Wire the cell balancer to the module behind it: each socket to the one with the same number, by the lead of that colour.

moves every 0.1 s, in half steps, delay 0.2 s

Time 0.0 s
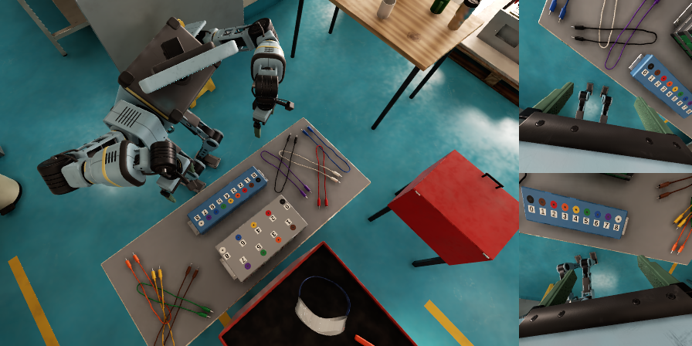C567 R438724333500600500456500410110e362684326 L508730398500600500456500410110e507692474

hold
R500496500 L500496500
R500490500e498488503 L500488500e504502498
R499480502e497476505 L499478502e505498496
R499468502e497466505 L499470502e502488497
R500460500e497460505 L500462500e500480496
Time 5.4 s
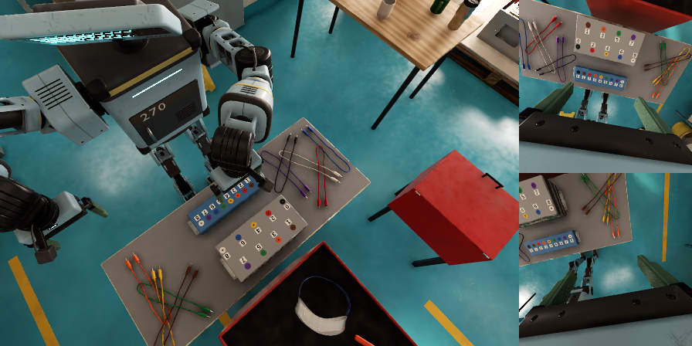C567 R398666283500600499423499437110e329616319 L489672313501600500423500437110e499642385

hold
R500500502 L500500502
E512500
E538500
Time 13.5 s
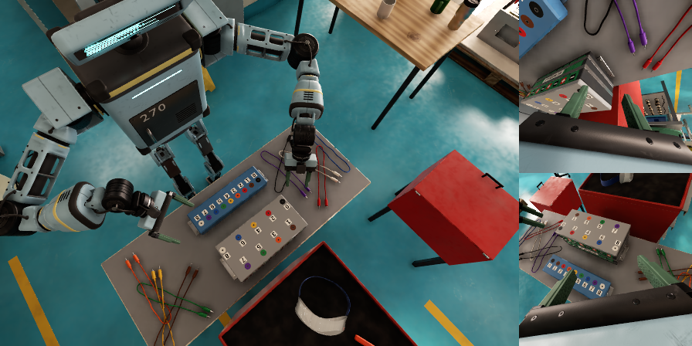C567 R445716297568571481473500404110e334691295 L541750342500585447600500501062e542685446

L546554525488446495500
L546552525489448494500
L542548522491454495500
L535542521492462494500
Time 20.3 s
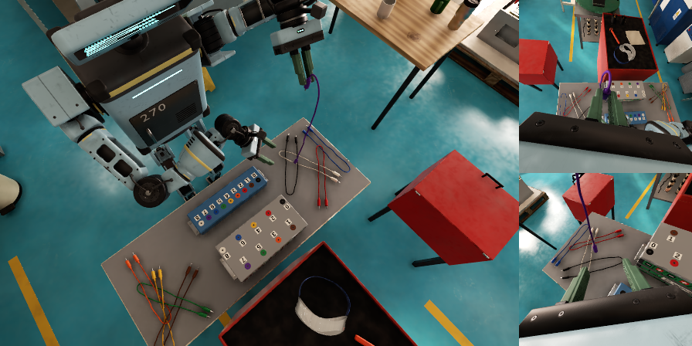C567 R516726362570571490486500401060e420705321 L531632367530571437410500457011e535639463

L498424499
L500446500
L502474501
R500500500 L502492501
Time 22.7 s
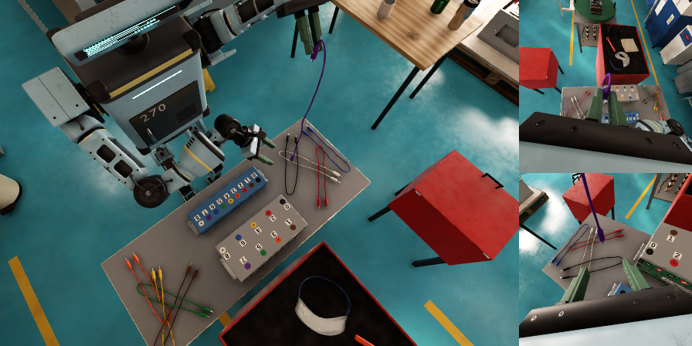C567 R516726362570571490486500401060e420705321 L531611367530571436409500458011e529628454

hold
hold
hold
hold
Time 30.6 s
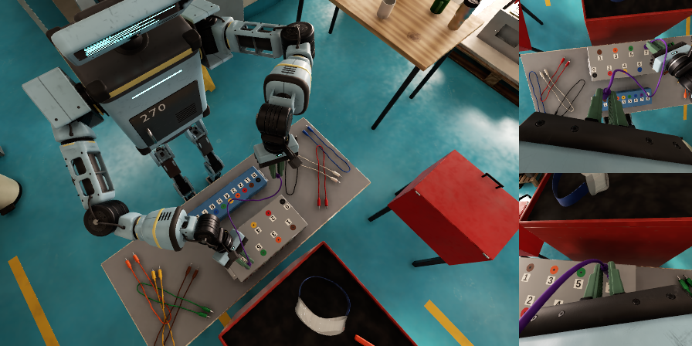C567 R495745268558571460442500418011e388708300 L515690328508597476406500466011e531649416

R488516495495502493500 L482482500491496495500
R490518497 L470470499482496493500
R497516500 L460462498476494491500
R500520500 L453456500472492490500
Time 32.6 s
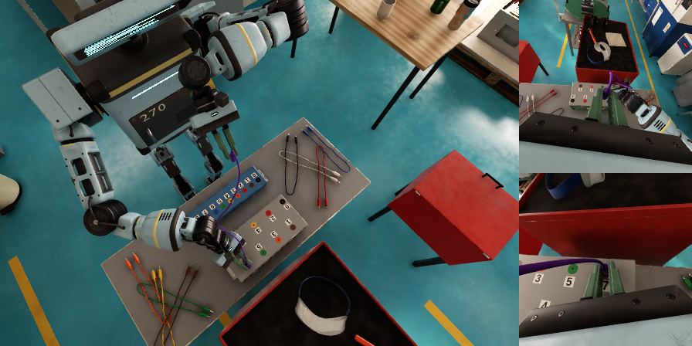C567 R494752267560567457442500419011e385711301 L485660329539562432413500451011e522629417

hold
L503502497
hold
hold
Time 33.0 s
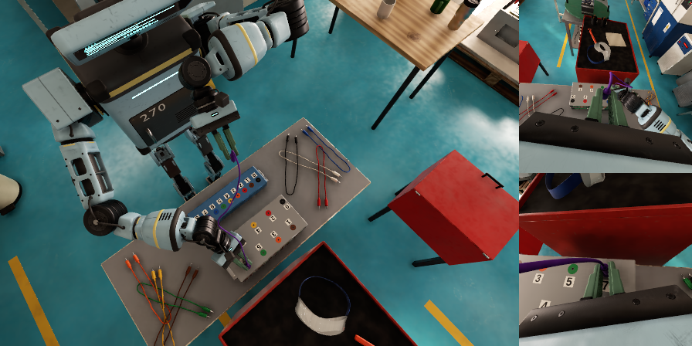C567 R494752267560567457442500419011e385711301 L485660329539562432413500451011e522629417

hold
R500506500
R500500500500500503510
R500498500502500501508
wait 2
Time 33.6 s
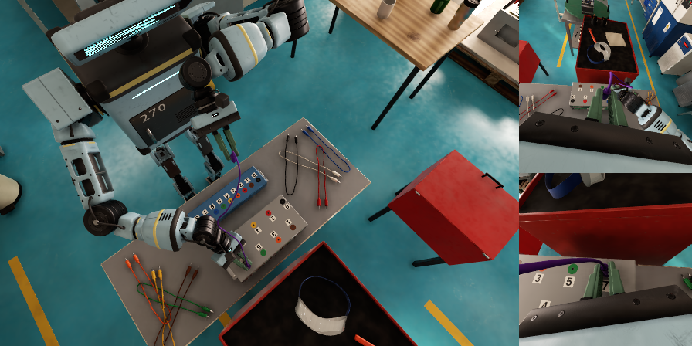C567 R494752267559568457442500419017e385711301 L485661328539562432413500451011e522630417

R497498503 L497502500
R491482508 L482508490
R479464513 L464514484
R459454518500498503500 L453518479
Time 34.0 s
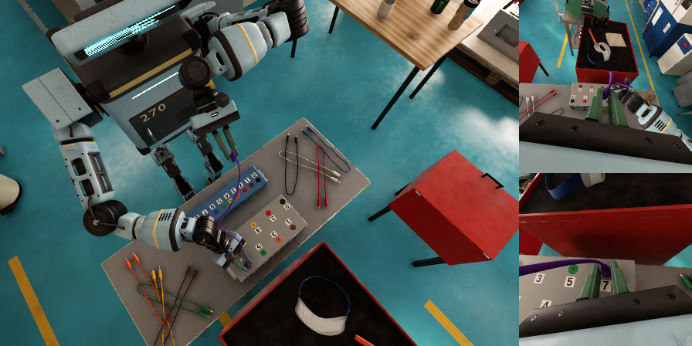C567 R494751268560568457442500419019e385711301 L485660328539562431413500451011e522629417

R440454526503494505500 L447520477
R418472531506490508500 L444522477
R402494534507486511500e407482481 L444526477
R395506533508484512500e402480487 L444542474
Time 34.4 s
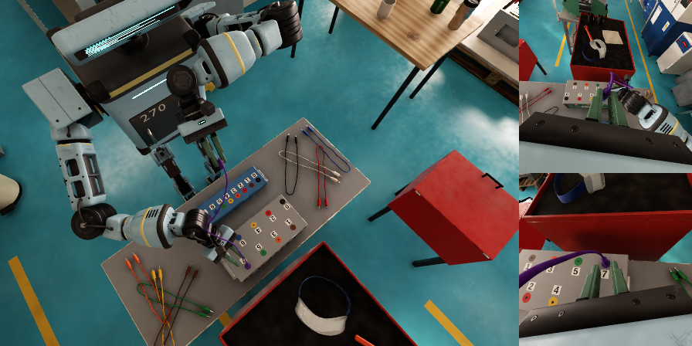C567 R487743271559569458443500418019e377708297 L477663325539562432413500451011e516629409

R392506533508484512500e400476493 L445560473
R392508533507484514500 L455588479
R392508533507484514500 L467610483
R394506532507484514500 L477624487
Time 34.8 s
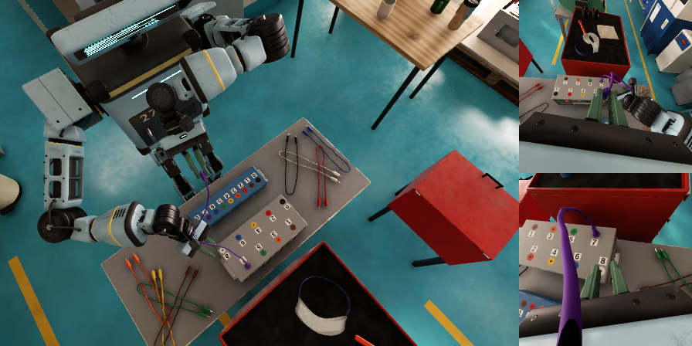C567 R466740278558575468451500413019e356704294 L465671320539562432413500451011e507630398

R392506533507484514500 L482628490
R390506533507484514500 L484632492500500500500
R391504532505486512500 L485630493
R398504530505486512500 L487628497
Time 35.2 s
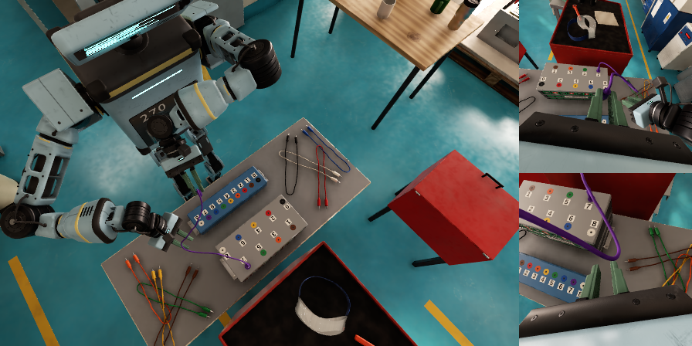C567 R440741286553582479463500407019e335697296 L458699316539562432413500451011e502642387

R410504527504486511500 L487622500
R431504521504490508500 L489622504
R454502514502494507500 L491616508
R475502508502496504500 L494608508
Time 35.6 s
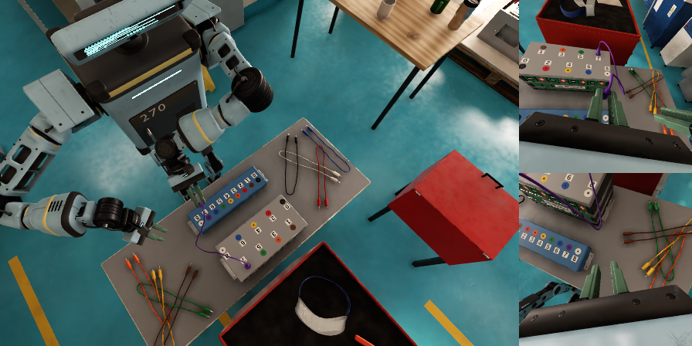C567 R419742293547587487473500404019e316687303 L454727315539561432413500450011e497658379

L496596507
R497500500 L498586506
L499574502
L500560500
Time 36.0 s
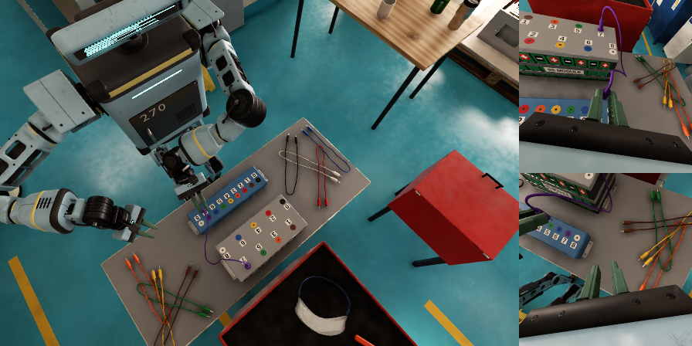C567 R412742295545588489477500403019e311684306 L453750316539561431413500451011e493674375

L500548503
L499528502
L500512500
hold
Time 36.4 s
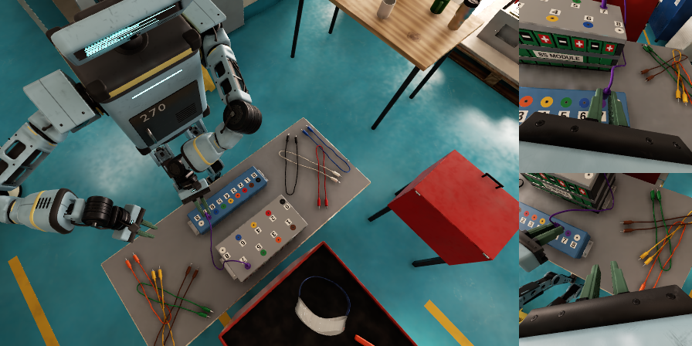C567 R412742295545589489477500403019e311684306 L453764316539561431413500451011e490683375

hold
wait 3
L499500502
hold
hold
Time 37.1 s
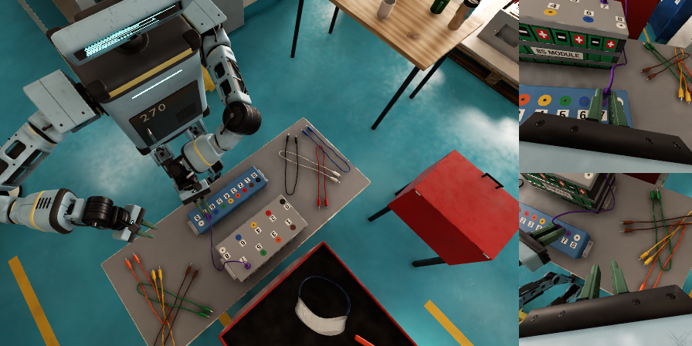C567 R412742295545589489476500403019e311684306 L453765316539562432413500451011e489684375

hold
L499504502504500501500
L497510503509500505500
L500514503
L502518501
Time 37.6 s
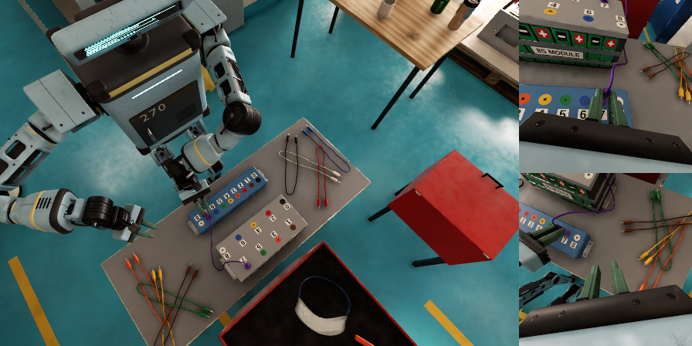C567 R412742295545589489476500403019e311684306 L453765317539562432413500451011e489684375

L502522501
L499524502
L499528502
L499530502e501530506
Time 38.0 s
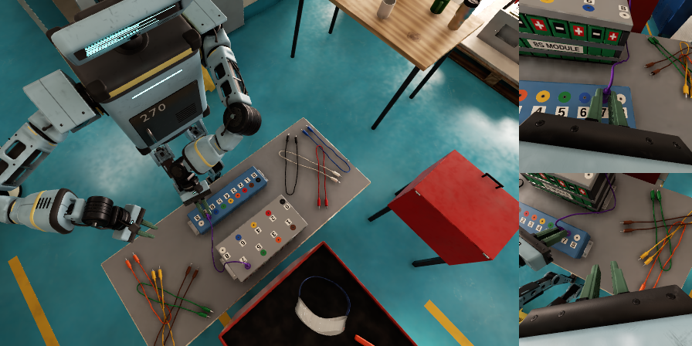C567 R412742295545589489476500403019e311684306 L452768317538565434413500451011e489686375

R501502498 L499528502e505528507
Le505516504
L500516503
L500512503e511514506
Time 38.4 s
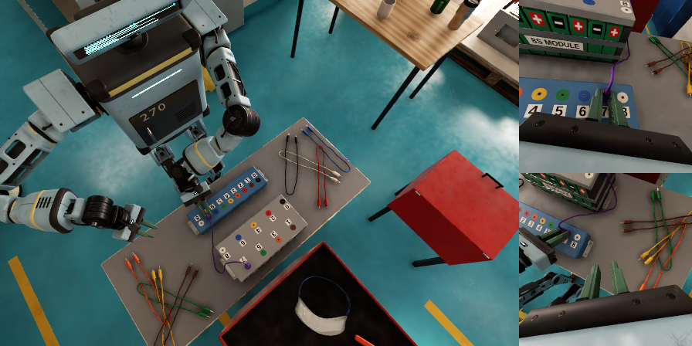C567 R412742295545589489476500403019e311684306 L452771317539563433413500450011e489690376

Le509514508
hold
hold
hold
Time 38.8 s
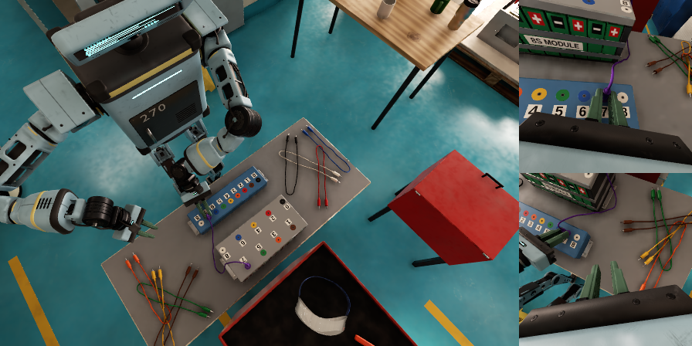C567 R412742295545589489476500403019e311684306 L452771317538563433413500450011e490692376

L499506502
L499500502504500501510
L499500502504500501508
L499498502
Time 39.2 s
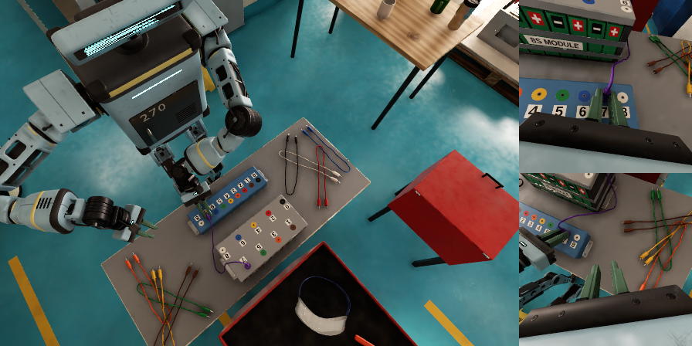C567 R412742295545589489476500403019e311684306 L452771317538564433413500451011e490692376

hold
L499498504
L494482511
L491462521
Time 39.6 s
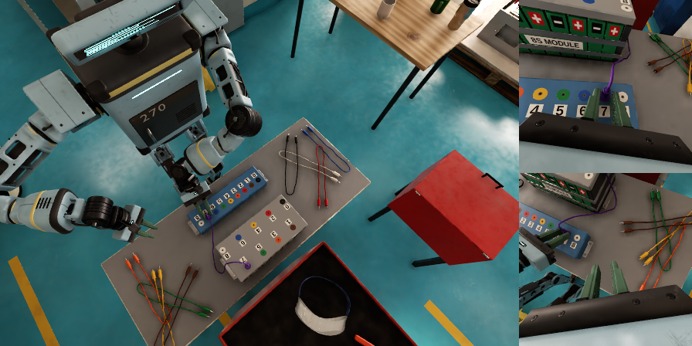C567 R412742295545588489476500403019e311684306 L452771317538565434413500451019e491691376

L499452536505500504500
L516454550511498506504
L546478561518496510500
L572504570524496515500
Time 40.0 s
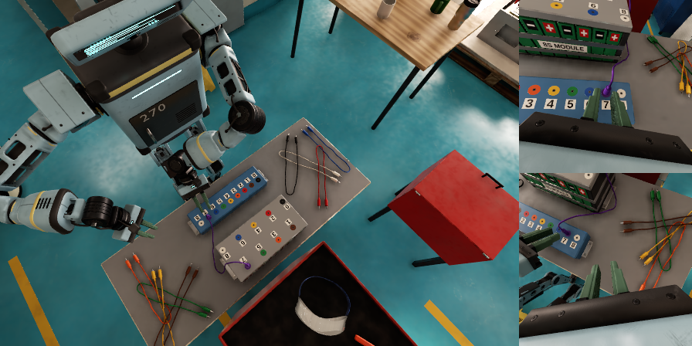C567 R412742295545588489476500403019e311684306 L452763323537567436413500451020e493686377

L584514574527496517500
L584514574527496517505
L581514575527496517500
L583514576530496517503
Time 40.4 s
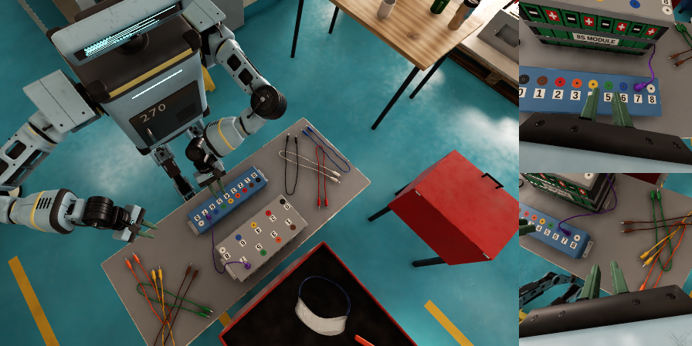C567 R412742295545588489477500403019e311684306 L467763338530581450415500448028e511679386

L583512576529496519500
L583512576529494519500
L580512576527494517500e558492600
L581510575527496517505e552506607
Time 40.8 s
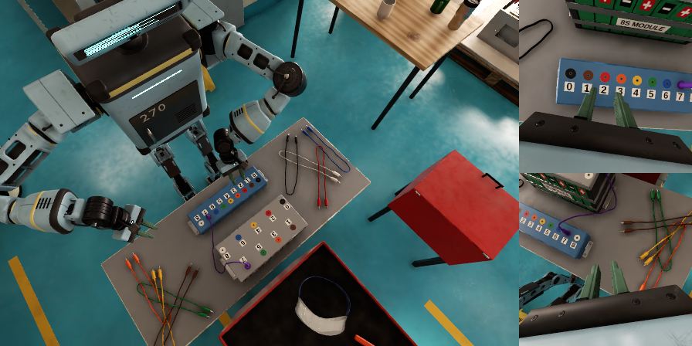C567 R412742295545588489476500403019e311684306 L483765353521592467416500446031e528673404

L581512577529496519500e543514611
L583510576529496519503e533512602
L581510577526496519500e521502587
L578508575526496519500e515502577
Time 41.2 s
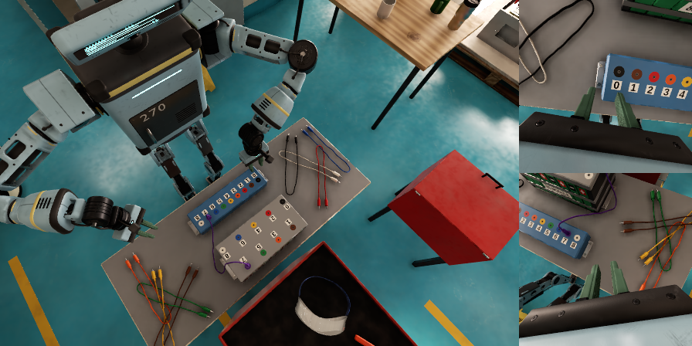C567 R412742295545588489476500403019e311684306 L501767369509599487418500443036e539673426

L578506575526496519500e508506569
L580508576528496520505
L581506575528496520500
L580506576528498520503e499520538
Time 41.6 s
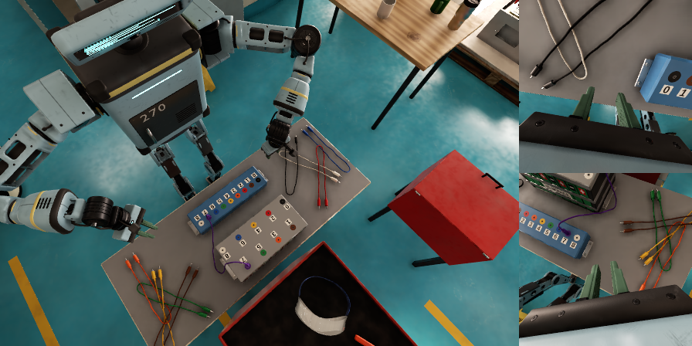C567 R412742295545588489476500403019e311684306 L520769388492599509421500439044e542674445

L580506576526498519500
L580506576526496519500
L578506575525496520500
L578504572525496520504
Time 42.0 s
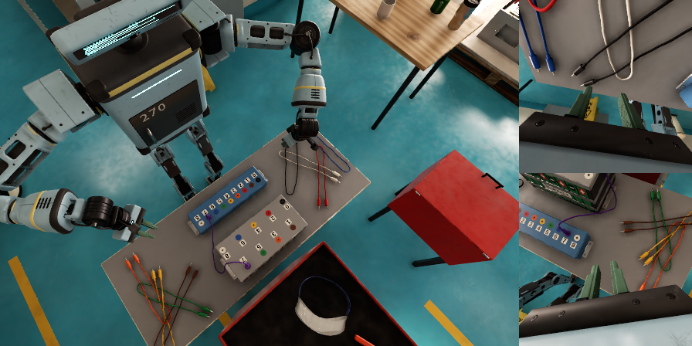C567 R412742295545588489476500403019e311684306 L538770404477593528422500437047e542677453

L572504564524498518500
L559506554520498514500e498534477
L536520535511498509500
L516532516505500504500
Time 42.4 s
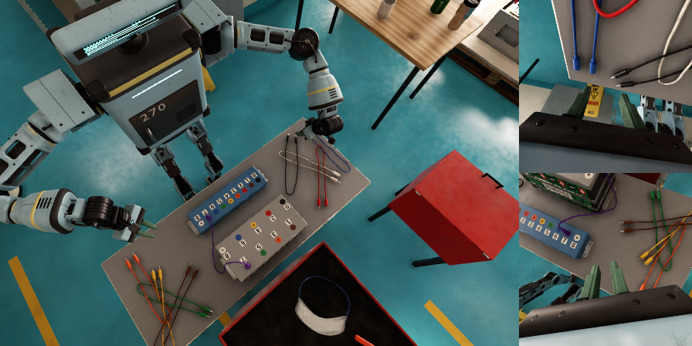C567 R412742295545589489476500403019e311684306 L554771419463583543424500435051e542682451

L506522502
L500510500
L500504500501500498500
hold
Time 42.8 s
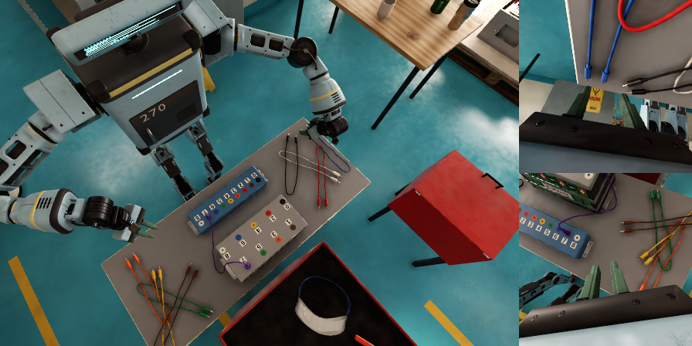C567 R412742295545589489476500403019e311684306 L558776422460580545425499434051e541688448

hold
hold
L503510503500498500473
L507520504e493536505
L507524504e487554515
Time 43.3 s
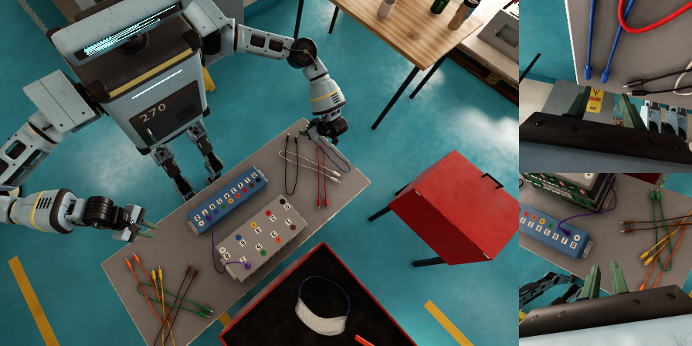C567 R412742295545589489476500403019e311684306 L558776422461580545425500434051e541688448

L506520505e486552517
L505512504500498500500e489536514
Le495518506
hold
